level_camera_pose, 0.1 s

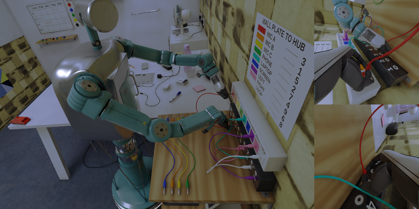R 280 748 706, 62 78 -12, 5 12 99, 2, tips 18 34 107, 19 57 109, 6 45 62. L 289 606 804, 62 78 4, 10 -12 99, 2, tips 18 -34 107, 18 -58 108, 7 -45 63. Base. Camera 778, -9 60 79, 99 15 0
R570687426562578488505512599002t500500500i500500500m500500500 L572651451562578504510488599002t500500500i500500500m500500500 B500500500

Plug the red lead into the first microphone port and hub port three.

R570687427561578488504512599000t501512494i502488493 L572651451562578504509488599000t502477485i505522483
